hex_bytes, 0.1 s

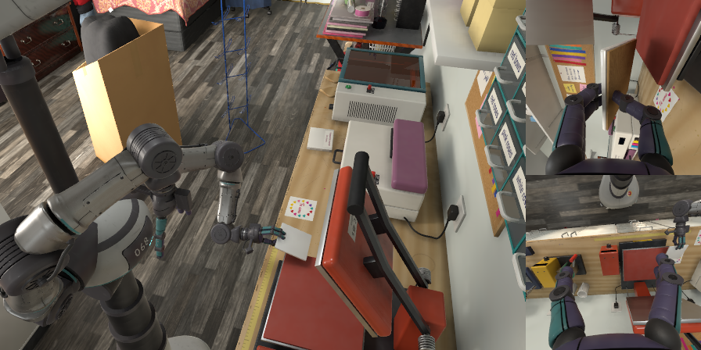R -151 513 432, 0 100 0, 26 0 97, 83, tips 0 -50 96, 8 49 97, -8 49 97. L 57 862 700, 98 -8 -18, 8 100 -1, 0, tips 0 3 92, 8 -8 96, -8 -8 96. Camera 1817, 0 67 75, 100 0 0

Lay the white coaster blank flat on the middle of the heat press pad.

80080080080080080000080080080080080080080080080092F8237E4800800800FFF800800800800800800800800800
